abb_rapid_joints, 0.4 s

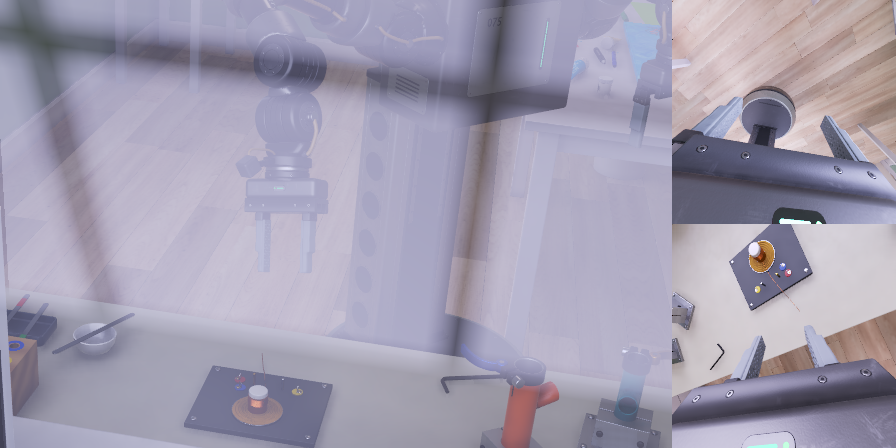R joints 1 117 -26 104 -40 0 -12, 420 -693 867, 40 -23 -89, -82 -52 -24, 56. L joints 138 -14 -132 77 -43 57 -172, 526 -43 999, 0 0 -100, 0 -100 0, 110. Torso joints 577. Camera 1580 -1496 1604, -72 55 -43, 58 81 8
T_ROB_R: MoveAbsJ [1.0,116.7,-26.1,104.3,-39.9,0.1,-12.4], vmax, fine, tool0;
T_ROB_R: g_MoveTo 55.7;
T_ROB_L: MoveAbsJ [138.1,-14.2,-131.7,76.9,-43.1,56.7,-172.1], vmax, fine, tool0;
T_ROB_L: g_MoveTo 110.0;
Set_torso [576.9];

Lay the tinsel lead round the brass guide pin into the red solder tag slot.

T_ROB_R: MoveAbsJ [0.6,113.9,-34.6,102.4,-26.9,-7.0,-44.5], vmax, fine, tool0;
